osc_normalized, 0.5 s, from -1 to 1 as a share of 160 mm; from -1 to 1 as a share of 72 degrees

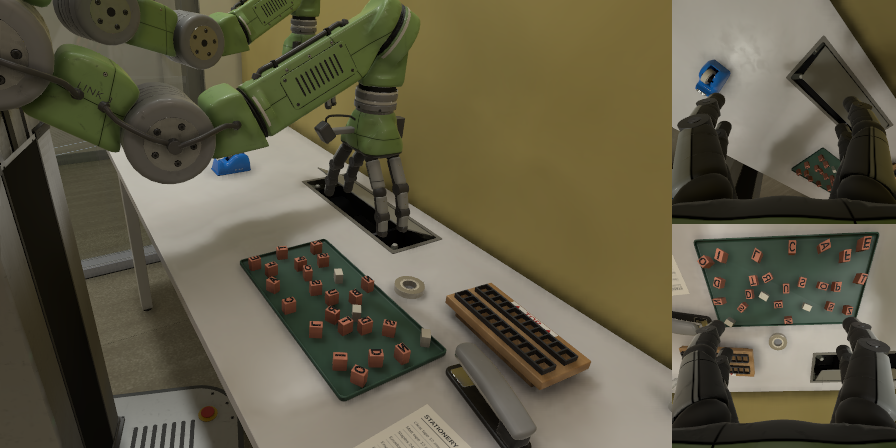R 431 -91 184, -2 -1 -100, -32 95 0, 126, tips 18 -74 147, 18 74 147, -18 74 147, -18 -74 147. L 409 422 221, 0 0 -100, 86 -50 0, 126, tips 18 74 147, 18 -74 147, -18 -74 147, -18 74 147. Base. Camera 233 -716 504, 21 85 -48, 98 -21 6

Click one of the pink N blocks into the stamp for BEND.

[0.015, 0.014, -0.020, 0.009, -0.027, 0.007, -0.52, 0.000, 0.103, 0.001, 0.000, -0.135, 0.002, 0.000, -0.135, 0.002, 0.000, 0.135, 0.002, 0.000, 0.000, 0.000, 0.000, 0.000, 0.000, -1.00, 0.000, 0.000, 0.000, 0.000, 0.000, 0.000, 0.000, 0.000, 0.000, 0.000, 0.000, 0.000, 0.000, 0.000, 0.000]
